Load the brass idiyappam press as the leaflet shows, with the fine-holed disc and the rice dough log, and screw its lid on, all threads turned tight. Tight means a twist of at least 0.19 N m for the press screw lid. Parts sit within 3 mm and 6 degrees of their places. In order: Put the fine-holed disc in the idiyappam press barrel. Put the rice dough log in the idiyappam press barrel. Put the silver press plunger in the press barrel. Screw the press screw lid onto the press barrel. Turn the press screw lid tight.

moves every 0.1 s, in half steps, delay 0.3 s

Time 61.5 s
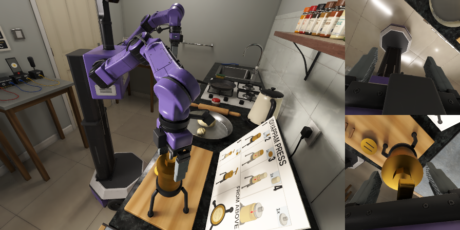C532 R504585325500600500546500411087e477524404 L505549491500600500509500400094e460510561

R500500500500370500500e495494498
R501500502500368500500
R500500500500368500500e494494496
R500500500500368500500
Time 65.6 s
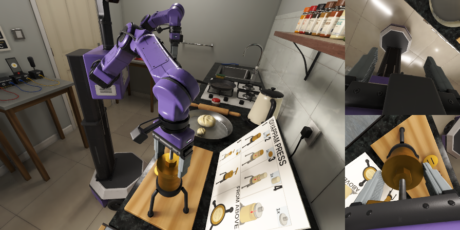C532 R504586325500600500435500576076e469518400 L505549491500600500509500400094e460510561

R500502500501632502500e516514505
R500502500501632502500
R500502500500634500500
R500502500500632500500e513512504
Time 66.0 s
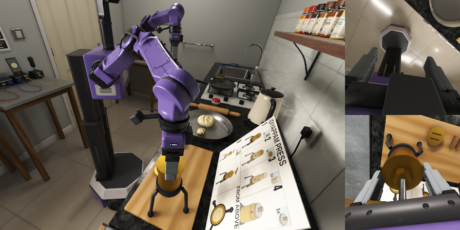C532 R504586325500600500508500600076e472520401 L505549492500600500509500400094e460510561

R500504500500632500500
R500504500500632500500
R500504500500634500500e510510502
R500504500500634500500
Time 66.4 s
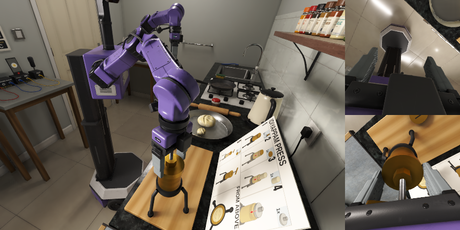C532 R504586325500600500569500572076e474521403 L505549492500600500509500400094e460510561

R500504500500632500500e511512504
R500504500500632500500
R500504500500632500500
R500504500500634500500e508510503
